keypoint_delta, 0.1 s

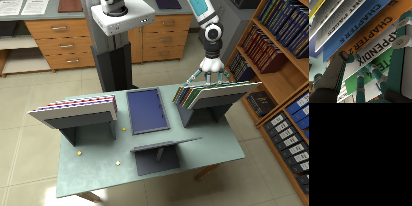R 320 615 537, 19 91 -38, 12 -40 -91, 18, tips 0 -17 146, 112 -37 129, 10 14 146, -10 14 146, -112 -37 130. Base. Camera 978, 6 82 57, 100 -8 0

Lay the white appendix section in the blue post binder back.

R500501500501498495500502504t500501500i500500500m500500500r500500500l500500500 B500500500
